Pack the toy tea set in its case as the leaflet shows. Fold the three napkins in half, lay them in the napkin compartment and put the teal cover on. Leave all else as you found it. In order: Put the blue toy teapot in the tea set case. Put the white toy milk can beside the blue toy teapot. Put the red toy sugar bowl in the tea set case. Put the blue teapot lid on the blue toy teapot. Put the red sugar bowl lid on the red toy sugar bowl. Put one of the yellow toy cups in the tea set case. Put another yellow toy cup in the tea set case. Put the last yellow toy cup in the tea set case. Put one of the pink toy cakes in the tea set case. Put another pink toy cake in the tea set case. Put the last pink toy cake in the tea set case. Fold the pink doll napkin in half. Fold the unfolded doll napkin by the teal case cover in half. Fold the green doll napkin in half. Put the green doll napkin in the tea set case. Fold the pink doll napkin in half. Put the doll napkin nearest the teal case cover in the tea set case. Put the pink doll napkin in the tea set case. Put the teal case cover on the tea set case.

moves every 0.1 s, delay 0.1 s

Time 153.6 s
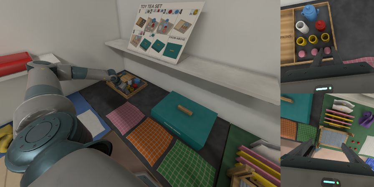C542 R617560249500600500578500437128e642510169 L471647418531589532572500431035e384556352 E538542

L496488495
L493479493
L492474491
L493474491501501500500
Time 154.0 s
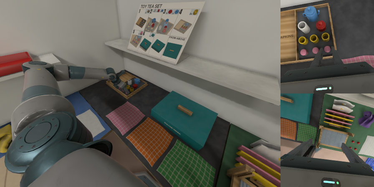C542 R617560249500600500578500437128e642510169 L470643417531589532572500431035e382556350 E538542

L494480492
L497488495
L499494498
hold
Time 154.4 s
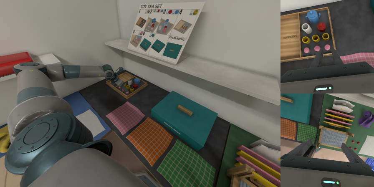C541 R617560249500600500578500437128e642510169 L468637415532589533572500430035e378555346 E538542

hold
hold
B499500500
B493502502
B480504506
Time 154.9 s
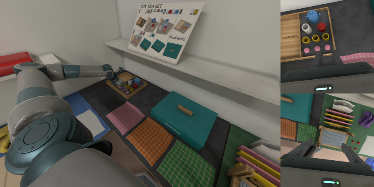C542 R617560249500600500578500437128e642510169 L468636415532589533571500430035e378555346 E538542

B466507510
B455509513
B447511515
B441512517
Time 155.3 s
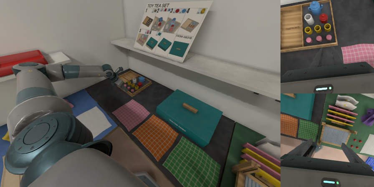C542 R617560248500600500578500437128e641510168 L467636414531589533572501430035e377555345 E538542

B441512517
B444512517
B451510515
B460508512
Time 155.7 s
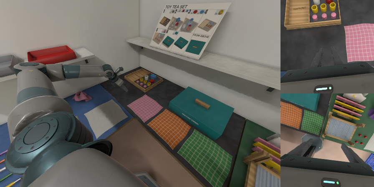C541 R617560249500600500578500437128e642510169 L468636415532589533572500430035e379555347 E538542

B473506508
B486503504
hold
hold
